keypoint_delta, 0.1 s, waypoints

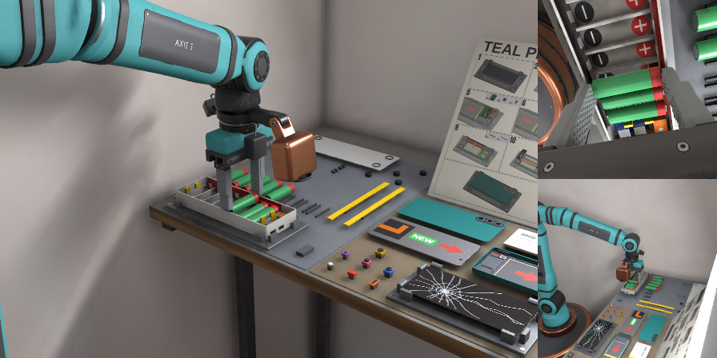R -54 485 1003, 0 100 0, 66 0 75, 64. Camera 1337, -1 41 91, 100 2 0

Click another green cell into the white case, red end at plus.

R499500500497500495504499505
